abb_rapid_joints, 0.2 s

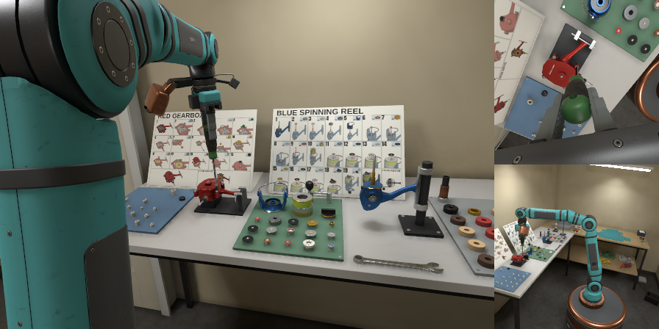R joints -13 9 84 0 86 -122, 735 151 239, 1 0 -100, -71 -71 0, 31. Base. Camera -18 -216 430, 89 31 -33, 31 -95 -7
MoveAbsJ [-12.7,8.8,84.4,-0.2,86.2,-122.1], vmax, fine, tool0;
g_MoveTo 30.8;
Set_base [0.0,0.0,0.0];

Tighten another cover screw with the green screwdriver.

MoveAbsJ [-12.7,8.9,84.7,0.0,85.9,-138.3], vmax, fine, tool0;
g_MoveTo 0.0;
